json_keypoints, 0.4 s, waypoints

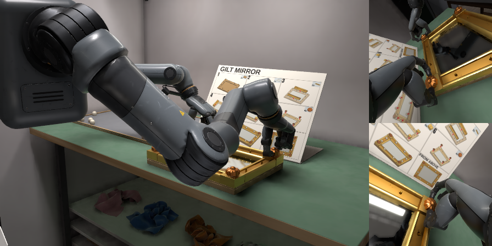R 655 -171 45, 1 1 -100, 99 13 1, 14, tips 17 26 107, 26 69 108, 6 44 65, -13 41 58. L 591 102 48, 1 0 -100, -42 91 0, 16, tips 16 -24 108, 26 -69 108, 6 -44 65, -13 -41 58. Base. Camera -113 -860 393, 53 81 -25, 84 -55 1
{"right": {"points": [653.8, -172.1, 165.4, 637.7, -173.2, 45.3, 671.5, -168.6, 45.5], "thumb": [16.6, 25.8, 107.4], "index": [26.0, 69.1, 108.3], "middle": [5.6, 43.7, 65.4], "ring": [-13.3, 40.5, 58.2]}, "left": {"points": [589.9, 102.4, 168.2, 583.0, 118.7, 48.1, 598.2, 85.7, 48.3], "thumb": [16.2, -23.9, 107.7], "index": [26.0, -69.3, 108.5], "middle": [5.6, -44.2, 64.9], "ring": [-13.3, -40.6, 58.0]}, "base": [0.0, 0.0, 0.000]}

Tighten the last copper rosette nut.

{"right": {"points": [652.6, -172.3, 165.1, 646.1, -165.7, 45.0, 661.6, -178.3, 45.2], "thumb": [19.3, 40.7, 101.7], "index": [25.1, 54.2, 100.9], "middle": [5.6, 44.7, 63.3], "ring": [-13.3, 41.3, 57.6]}, "left": {"points": [589.7, 97.0, 167.0, 593.6, 106.7, 47.0, 585.6, 86.3, 47.1], "thumb": [19.5, -40.8, 101.3], "index": [25.0, -53.4, 101.3], "middle": [5.6, -45.2, 62.8], "ring": [-13.3, -41.3, 57.5]}, "base": [-0.1, 0.0, -0.001]}
